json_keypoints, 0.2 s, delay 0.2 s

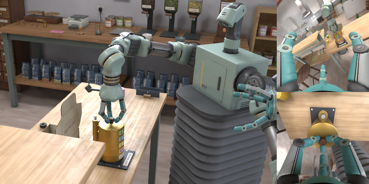R 567 -5 180, 0 -1 -100, -93 -37 1, 20, tips 0 -18 147, 15 9 147, -16 9 147. L 268 339 344, 80 -60 -7, -60 -80 -4, 142, tips 0 82 147, 71 -41 147, -71 -41 147. Base. Camera 1004 1058 801, -42 -81 -40, -90 44 4
{"right": {"points": [567.7, -3.7, 300.1, 585.8, 2.8, 179.9, 548.3, -12.0, 180.2], "thumb": [0.0, -18.1, 146.5], "index": [15.1, 9.1, 147.3], "middle": [-16.4, 9.2, 147.0]}, "left": {"points": [172.7, 411.2, 352.9, 219.6, 274.7, 340.9, 317.3, 403.9, 348.0], "thumb": [0.0, 82.0, 146.6], "index": [71.1, -41.0, 146.5], "middle": [-71.1, -41.0, 146.5]}, "base": [0.0, 0.0, 0.000]}

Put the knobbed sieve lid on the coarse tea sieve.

{"right": {"points": [568.2, -3.4, 325.2, 594.3, 6.2, 204.8, 539.6, -15.4, 205.6], "thumb": [0.0, -28.4, 146.5], "index": [25.2, 14.6, 147.1], "middle": [-24.8, 14.0, 146.9]}, "left": {"points": [172.9, 411.1, 352.8, 219.8, 274.7, 340.7, 317.4, 403.8, 348.0]}}
